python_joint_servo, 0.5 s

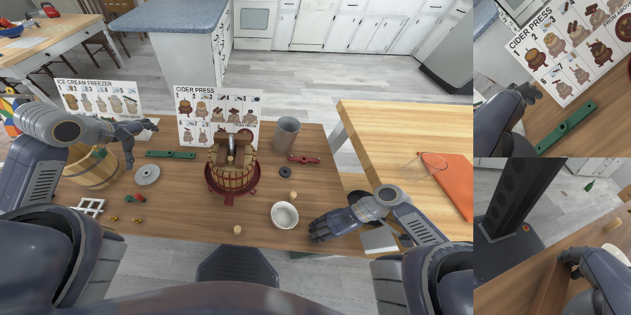R joints 99 61 -110 96 93 -90 -114, 248 -326 29, 0 0 -100, -42 91 0, 96, tips 16 -24 117, 22 118 118, 4 117 120, -13 108 121, -28 106 101. L joints 88 64 -65 121 67 -88 15, 402 335 264, 0 0 -100, -100 9 0, 96, tips 15 34 109, 21 -126 109, 4 -128 111, -13 -128 107, -30 -122 87. Torso joints 559. Base. Head 5 54. Camera 104 6 670, 58 5 -81, 9 -100 0
right.servo_j([1.734, 1.064, -1.917, 1.670, 1.621, -1.567, -1.990])
right.gripper.move(0.096)
right.move_thumb(0.016, -0.024, 0.117)
right.move_index(0.022, 0.118, 0.118)
right.move_middle(0.004, 0.117, 0.120)
right.move_ring(-0.013, 0.108, 0.121)
right.move_little(-0.028, 0.106, 0.101)
left.servo_j([1.541, 1.122, -1.131, 2.116, 1.173, -1.536, 0.266])
left.gripper.move(0.096)
left.move_thumb(0.015, 0.034, 0.109)
left.move_index(0.021, -0.126, 0.109)
left.move_middle(0.004, -0.128, 0.111)
left.move_ring(-0.013, -0.128, 0.107)
left.move_little(-0.030, -0.122, 0.087)
torso.move(0.559)
base.move(0.000, 0.000, 0.000)
head.move(0.088, 0.950)

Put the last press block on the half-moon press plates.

right.servo_j([1.669, 1.123, -1.767, 1.877, 1.728, -1.617, -1.693])
right.move_thumb(0.014, -0.009, 0.122)
right.move_index(0.021, 0.101, 0.124)
right.move_middle(0.004, 0.106, 0.122)
left.servo_j([1.540, 1.123, -1.129, 2.115, 1.174, -1.537, 0.267])
left.move_thumb(0.015, 0.034, 0.108)
left.move_little(-0.030, -0.123, 0.087)
head.move(0.086, 0.950)
